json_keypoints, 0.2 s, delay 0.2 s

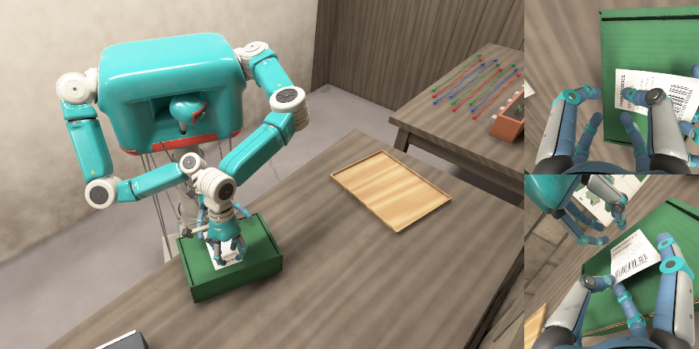R 456 57 894, 90 23 -37, -35 -14 -93, 0, tips 0 -2 121, 77 0 121, 0 8 121, -77 0 122. L 560 44 910, 18 1 -98, -61 -78 -12, 40, tips 0 27 123, 27 0 123, 0 -27 123, -26 0 123. Base. Camera 1105 -14 1676, -71 20 -67, 29 96 -2
{"right": {"points": [348.0, 29.7, 939.0, 459.2, 58.8, 903.3, 452.2, 56.0, 884.8], "thumb": [0.0, -2.1, 121.0], "index": [76.5, 0.0, 121.0], "middle": [0.0, 8.2, 120.7], "ring": [-76.6, 0.0, 121.6]}, "left": {"points": [539.1, 42.9, 1028.0, 542.1, 20.0, 906.5, 578.9, 67.4, 913.5], "thumb": [0.0, 26.8, 123.0], "index": [26.8, 0.0, 123.1], "middle": [0.0, -26.9, 123.4], "ring": [-26.1, 0.0, 123.1]}, "base": [0.0, 0.0, 0.000]}

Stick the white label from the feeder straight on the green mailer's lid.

{"right": {"points": [346.4, 29.6, 934.4, 457.7, 58.6, 898.9, 450.6, 56.1, 880.3], "thumb": [0.0, 1.8, 119.1], "index": [76.0, 0.0, 121.5], "middle": [0.0, 3.6, 118.6], "ring": [-76.5, 0.0, 121.7]}, "left": {"points": [537.8, 42.7, 1024.1, 540.9, 19.8, 902.5, 577.7, 67.1, 909.5], "thumb": [0.0, 26.9, 123.0], "index": [26.8, 0.0, 123.0], "middle": [0.0, -27.5, 123.1], "ring": [-26.0, 0.0, 123.2]}, "base": [0.1, 0.0, 0.000]}
